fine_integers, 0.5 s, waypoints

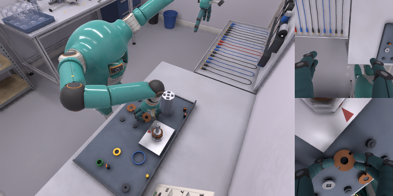R 464 -174 16, -19 -5 -98, -67 -73 16, 41, tips 0 -30 129, 12 28 130, -12 29 130. L 485 348 301, 0 0 -100, 0 -100 0, 126, tips 0 75 145, 12 -74 147, -12 -74 147. Base. Camera 748 -564 728, -38 54 -76, 83 55 -2
46435,-17388,1610,28089,-11030,-2361,4107,0,-2951,12936,1151,2842,13017,-1151,2888,13035,48505,34841,30082,31411,19,2,12610,0,7512,14545,1151,-7406,14654,-1151,-7406,14654,0,0,0

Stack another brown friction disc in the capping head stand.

47889,-18242,11765,28068,-11467,-230,2607,0,-2393,12746,1152,2486,12854,-1151,2445,12903,48494,34836,30093,31412,17,5,12610,0,7512,14545,1152,-7406,14654,-1152,-7406,14654,-10,-7,0
